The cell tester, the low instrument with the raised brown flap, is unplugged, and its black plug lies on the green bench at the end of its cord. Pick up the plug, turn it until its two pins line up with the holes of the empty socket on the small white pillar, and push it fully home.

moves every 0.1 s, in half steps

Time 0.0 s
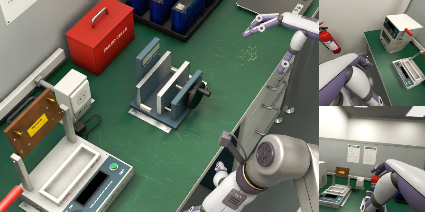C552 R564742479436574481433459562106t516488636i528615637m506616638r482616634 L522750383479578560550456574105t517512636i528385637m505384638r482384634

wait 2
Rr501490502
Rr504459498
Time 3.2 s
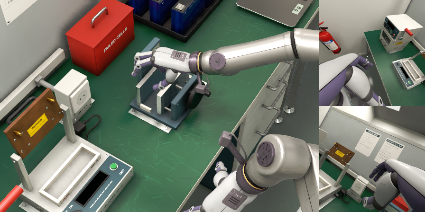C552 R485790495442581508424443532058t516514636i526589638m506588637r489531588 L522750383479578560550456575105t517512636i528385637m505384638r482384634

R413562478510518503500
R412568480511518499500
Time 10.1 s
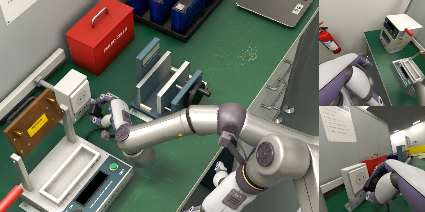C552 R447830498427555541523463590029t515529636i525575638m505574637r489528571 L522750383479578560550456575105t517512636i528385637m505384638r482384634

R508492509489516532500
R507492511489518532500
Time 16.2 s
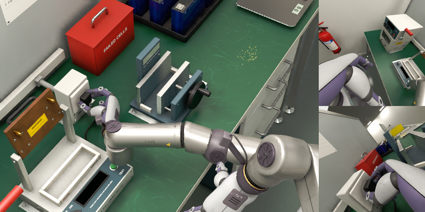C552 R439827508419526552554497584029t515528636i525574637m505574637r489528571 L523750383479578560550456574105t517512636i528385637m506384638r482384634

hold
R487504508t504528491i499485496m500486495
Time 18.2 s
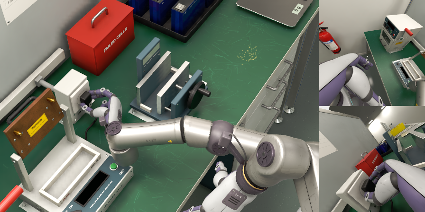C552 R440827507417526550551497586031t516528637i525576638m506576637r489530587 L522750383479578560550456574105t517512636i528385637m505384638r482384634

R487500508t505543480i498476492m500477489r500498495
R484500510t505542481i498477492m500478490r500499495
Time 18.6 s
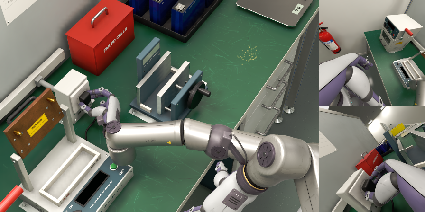C552 R439827507418526551552497585029t516529636i525575637m505574636r489528580 L523750383479578560550456574105t517512636i528385637m505384638r482384634

R483500513t506544480r500499495
R482500515r500499495
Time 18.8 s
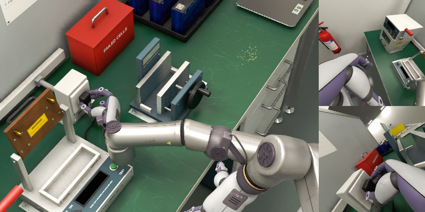C552 R439827507418526551552497585029t516529636i525575637m506574636r489528578 L523750383479578560550456574105t517512636i528385637m505384638r482384634

Rr500499495
hold
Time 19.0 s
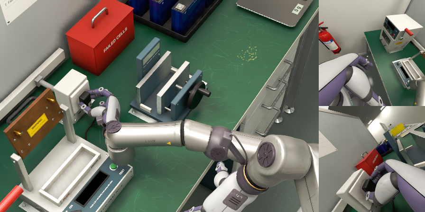C552 R439827507418526551552497585029t516529636i525575637m506574636r489527574 L523750382479578560550456574105t517512636i528385637m505384638r482384634

Rr500501497
R483500513
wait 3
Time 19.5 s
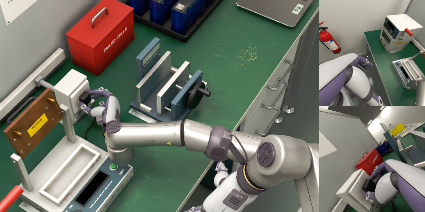C552 R439827507418526551552497585029t516529636i525575637m506574636r489528571 L523750383479578560550456574105t517512636i528385637m505384638r482384634

R485500514
hold
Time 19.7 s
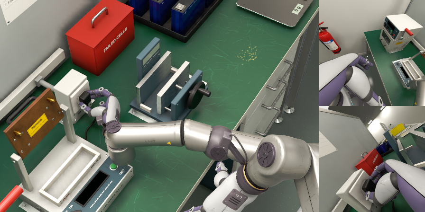C552 R439827507418526551552497585029t516529636i525575637m506574636r489528571 L523750383479578560550456574105t517512636i528385637m506384638r482384634

R483500513
hold
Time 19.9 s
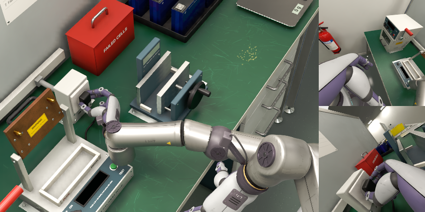C552 R439827507418526551552497585029t516529636i525575637m505574636r489528571 L523750382479578560550456574105t517512636i528385637m506384638r482384634

hold
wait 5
R497502503500498500500
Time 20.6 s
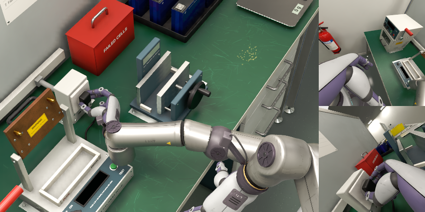C552 R439827507418526551552497585029t516529636i525575637m506574636r489528571 L523750383479578560550456574105t517512636i528385637m505384638r482384634

R496500505
R496500505502498501500
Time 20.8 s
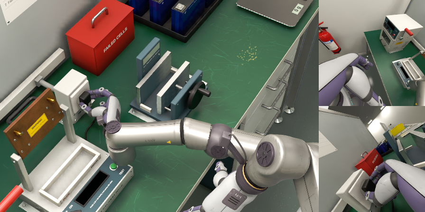C552 R440827507418527551552497585029t516529636i525575637m506574637r489528571 L522750383479578560550456575105t517512636i528385637m505384638r482384634

R499500502
hold
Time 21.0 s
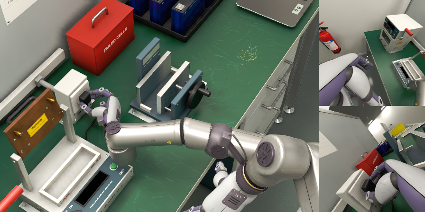C552 R440827507418526551552496586029t516529636i525575637m505574637r489528571 L522750383479578560550456575105t517512636i528385637m506384638r482384634

R499500502500498500500
hold
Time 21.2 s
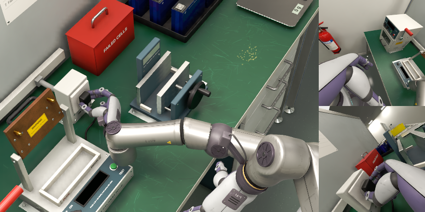C552 R440827507418526550551496586029t517528636i525575637m506574637r489528571 L522750383479578560550456574105t517512636i528385637m506384638r482384634

hold
hold
R500500500
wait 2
Rt503535487i499483495m500483493r500500499
Rt501513497i500494499m500494498
Rt500499500i500501500m500501500r500500501
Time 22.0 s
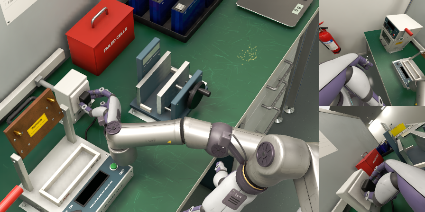C552 R440827507418526550551496586030t517528637i525575637m506574637r489528571 L522750383479578560550456574105t517512636i528385637m505384638r482384634

Rt500499500i500501500m500501500r500500501
Rt500499500i500502500m500502500
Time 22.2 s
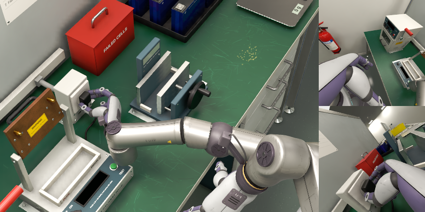C552 R440827507418526550551496586033t517526637i525576638m506575637r489528571 L522750383479578560550456574105t517512636i528385637m506384638r482384634

Rt500499500i500502500m500502500
Rt500494500i501506500m500506500r500500503
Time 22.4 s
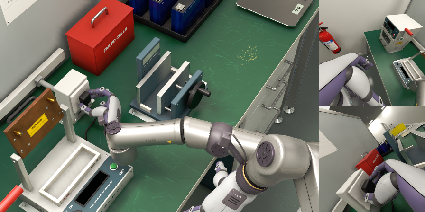C552 R440827507417526550551496586036t517525637i525578638m505577637r489528572 L522750383479578560550456574105t517512636i528385637m506384638r482384634

Rt500488499i501511500m500511500r500501509
Rt500488500i501513501m500513501r500502510
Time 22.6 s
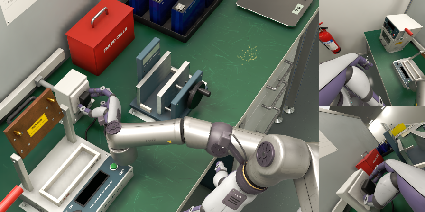C552 R440827507417526550551496586052t517517636i526585638m506585637r489528578 L522750383479578560550456574105t517512636i528385637m506384638r482384634

Ri501508500m500508500r500502510
Rt500497500i500502500m500503500r500502508
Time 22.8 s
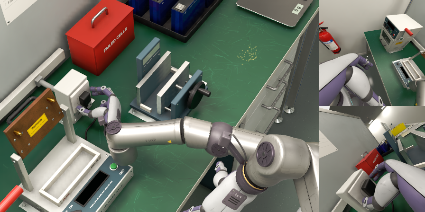C552 R440827507417526550551496586062t516512637i526591638m505590638r489530584 L522750383479578560550456574105t517512636i528385637m506384638r482384634

hold
hold
Rr500500501
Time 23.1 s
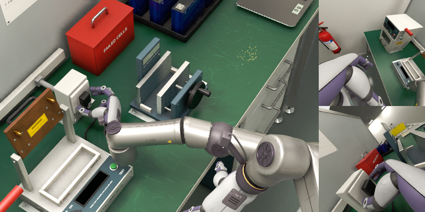C552 R440827507417526550551496586061t516512636i526590638m505590637r489531587 L522750383479578560550456574105t517512636i528385637m506384638r482384634

R501500498r500500501
R506500496
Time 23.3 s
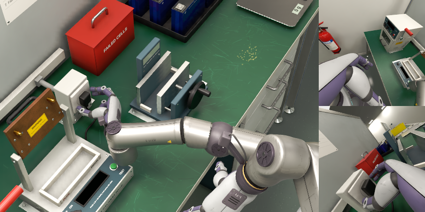C552 R440828507417526550551496586061t516512636i526590638m505590637r489531588 L522750383479578560550456574105t517512636i528385637m506384638r482384634

R513498492
R524490485t500501500
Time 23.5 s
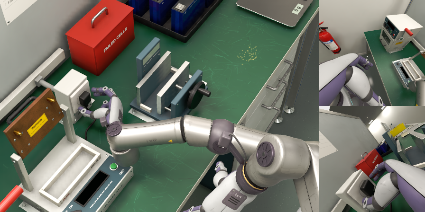C552 R442827506417526550551496586061t516512636i526590638m506590637r489531588 L522750383479578560550456574105t517512636i528385637m505384638r482384634

R530480478
R535470478
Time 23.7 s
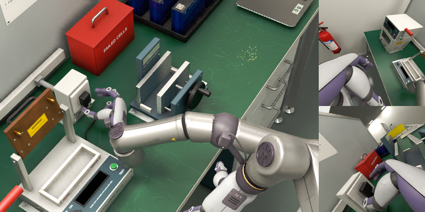C552 R446824503417526550551496586061t516513636i526590638m505590637r489531588 L522750383479578560550456574105t517512636i528385637m505384638r482384634

R534466480
R535464478
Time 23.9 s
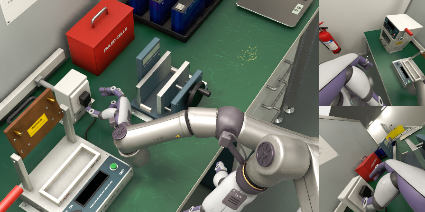C552 R449820501417526550551496586061t517513636i526590638m506590637r489531588 L522750383479578560550456574105t517512636i528385637m505384638r482384634

R532466479
R526472483
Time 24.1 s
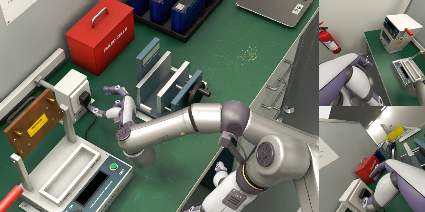C552 R453817499417526550551496586061t517513636i526590638m506590637r489531588 L522750383479578560550456574105t517512636i528385637m506384638r482384634

R517480487
R511488493
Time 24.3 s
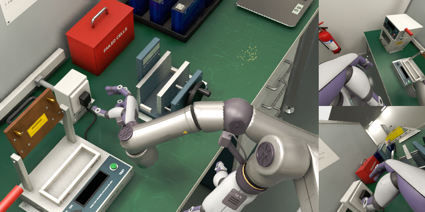C552 R455815497417526550551496586061t517513636i526590638m505590637r489531588 L522750383479578560550456574105t517512636i528385637m506384638r482384634

hold
hold
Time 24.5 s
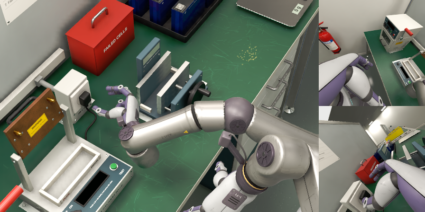C552 R455815497417526550551496586061t516513636i526590638m506590637r489531588 L522750383479578560550456574105t517512636i528385637m506384638r482384634

hold
hold
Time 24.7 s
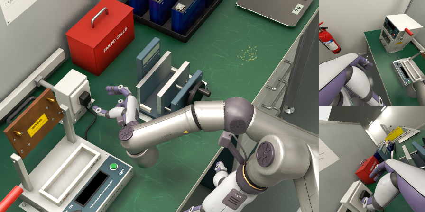C552 R455815498417526550551496586061t516513636i526590638m506590637r489531588 L522750383479578560550456574105t517512636i528385637m506384638r482384634

hold
hold
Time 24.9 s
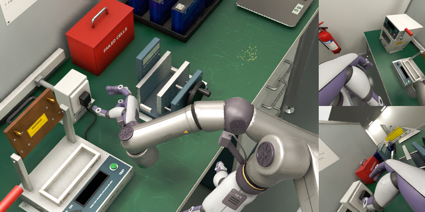C552 R455815498417526550551496586061t517513636i526590638m505590637r489531588 L522750383479578560550456574105t517512636i528385637m506384638r482384634

hold
hold
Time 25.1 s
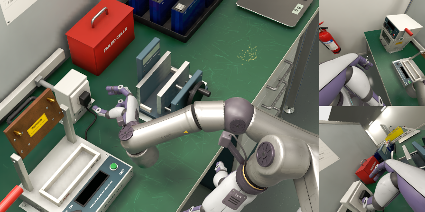C552 R455815498417526550551496586061t516513636i526590638m505590637r489531588 L522750383479578560550456574105t517512636i528385637m506384638r482384634

done
